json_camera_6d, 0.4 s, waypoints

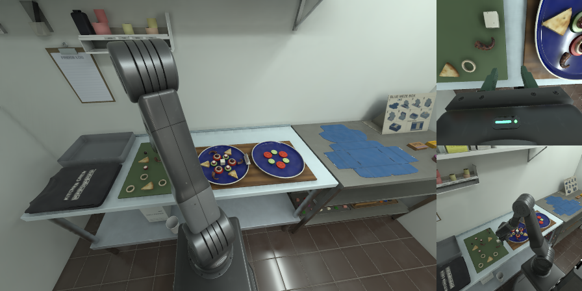R -187 133 782, 1 74 67, 99 -11 11, 50. Base. Head -7 42. Camera 718, 0 -74 -67
{"arm": {"position": [-0.187, 0.133, 0.782], "rotation": [-0.156, -0.664, 0.731, 0.988, -0.113, 0.108], "gripper": 0.050}, "base": [0.000, 0.000, 0.000], "head": [-0.120, 0.733]}

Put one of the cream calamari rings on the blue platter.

{"arm": {"position": [-0.287, 0.161, 0.780], "rotation": [-0.201, -0.656, 0.728, 0.980, -0.138, 0.147], "gripper": 0.050}, "base": [0.000, 0.000, 0.000], "head": [-0.118, 0.733]}
